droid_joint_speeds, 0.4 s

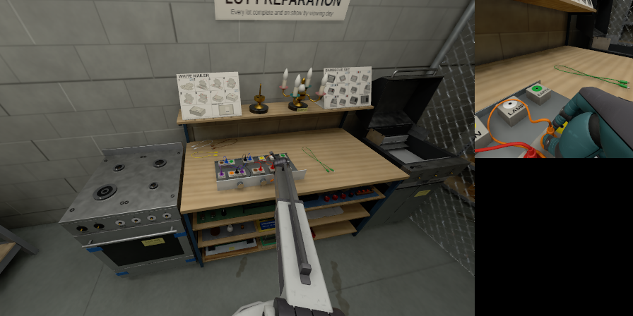R joints 22 80 229 -22 -33 76, 852 -333 60, 55 14 -82, 29 -96 4, 0, tips 16 42 121, 17 62 122, 7 33 70, -8 29 65, -17 31 57. Torso joints 692. Base. Camera 38 150 826, 77 -18 -61, -23 -97 0

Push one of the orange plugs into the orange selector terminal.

[0.00, -0.03, 0.005, -0.02, 0.03, 0.02, 1.00, 0.000, 0.000, 0.000, 0.000, 0.000, 0.000, 0.000, 0.000, 0.000, 0.000, 0.000, 0.000, 0.000, 0.000, 0.000, 0.000, 0.000, 0.000, 0.000]
